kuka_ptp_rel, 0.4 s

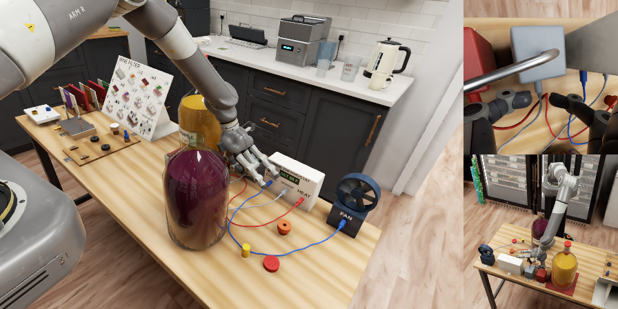R joints -20 67 -25 82 -6 37 105, 704 -53 53, 9 -34 -93, -31 -90 30, 24, tips 0 -25 158, 30 125 157, 0 23 160, -30 124 157. Torso joints 868. Base. Camera 53 -359 610, 72 40 -56, 52 -85 6

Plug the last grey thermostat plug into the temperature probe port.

PTP_REL {A1 2.08, A2 -10.95, A3 2.11, A4 8.91, A5 -2.94, A6 0.88, A7 -2.13}
GRIP(23.8)
